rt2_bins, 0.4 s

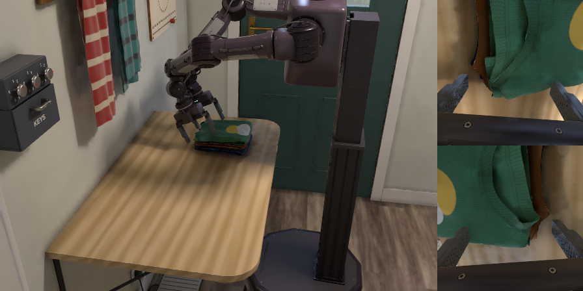R 448 -76 63, -45 0 -89, 89 0 -45, 110. L 447 61 63, -44 1 -90, -90 0 44, 110. Base. Camera -3 1570 861, 21 -86 -47, -97 -24 0

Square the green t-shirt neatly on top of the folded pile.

0 127 128 123 128 134 128 0 128 127 122 128 135 128 0 128 128 128
